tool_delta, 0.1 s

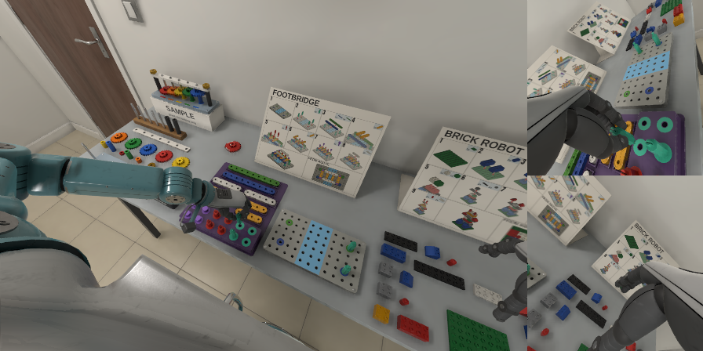R 413 416 104, 0 100 0, 43 0 90, 96, tips 15 -12 123, 21 106 124, 4 106 125. L -78 574 319, 7 100 3, -94 8 -33, 6, tips 15 -38 124, 25 -59 125, 7 -60 125. Base. Camera 669, 0 77 64, 100 0 0

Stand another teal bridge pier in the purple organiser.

R500500500 L499502505500500500494t502481493i497511496m499510496
